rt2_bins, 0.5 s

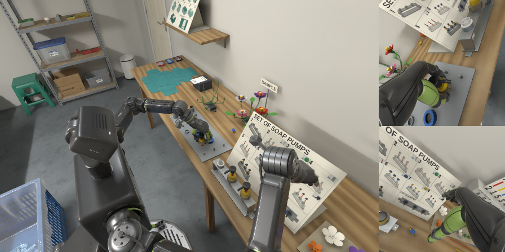R 530 -310 269, 0 0 -100, 100 0 0, 96, tips 15 -12 123, 21 106 124, 4 106 125, -13 107 122, -28 104 102. L 487 190 66, -1 -1 -100, -76 65 0, 34, tips 15 -23 124, 24 -72 125, 6 -72 125, -10 -43 56, -22 -42 51. Base. Camera 134 -522 849, 29 71 -65, 89 -45 -9

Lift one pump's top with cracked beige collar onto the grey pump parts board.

0 128 128 128 128 128 128 0 128 128 128 128 128 128 128 128 128 128 128 128 128 128 128 128 129 95 128 128 128 205 128 128 128 128 128 128 128 128 128 128 128 128 128 128 128 128 128 128
